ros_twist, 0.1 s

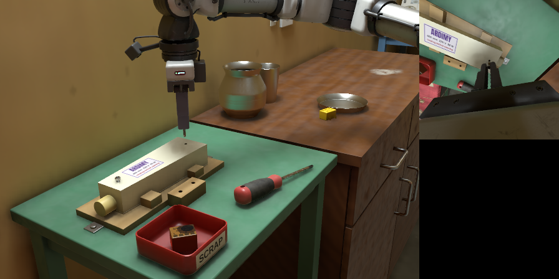R 749 149 883, 0 1 -100, 62 -79 -1, 7. Base. Camera 243 770 1179, 54 -75 -39, -82 -57 -3

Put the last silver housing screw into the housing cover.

twist: {linear: {x: -0.002, y: -0.001, z: -0.022}, angular: {x: 0.00, y: 0.00, z: 0.00}}
gripper: {position: 0.006}
cmd_vel: {linear: {x: 0.000, y: 0.000}, angular: {z: 0.00}}
